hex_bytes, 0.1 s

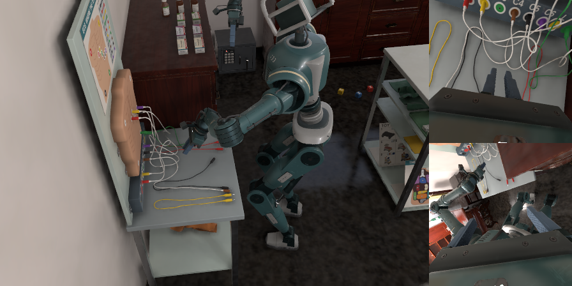R 43 851 1585, -10 80 -59, 3 60 80, 110. L -178 1179 1241, -55 84 -5, -10 -1 99, 19. Base. Camera 2028, -3 68 73, 100 4 0

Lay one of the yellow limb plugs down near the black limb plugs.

8008008008008008000007127727628246F3742D43800800800
